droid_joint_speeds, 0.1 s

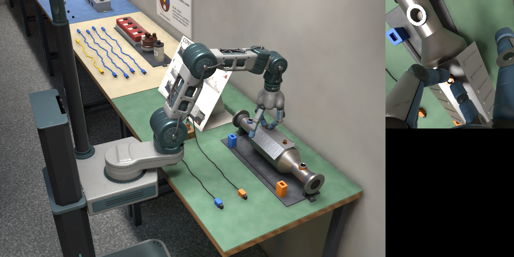R joints 11 -8 18 90 1 72 63, 619 -61 153, 0 -1 -100, 37 -93 0, 8, tips 0 -13 157, 98 0 156, 0 14 157, -98 0 156. Torso joints 578. Base. Camera -210 -1246 1118, 33 75 -57, 92 -40 0

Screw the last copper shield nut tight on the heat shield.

[-0.29, 0.40, -0.08, 0.10, -0.01, -0.09, 1.89, 1.00, 0.000, 0.000, 0.000, 0.000, 0.000, 0.000, 0.000, 0.000, 0.000, 0.000, 0.000, 0.000, 0.000, 0.000, 0.000, 0.00]
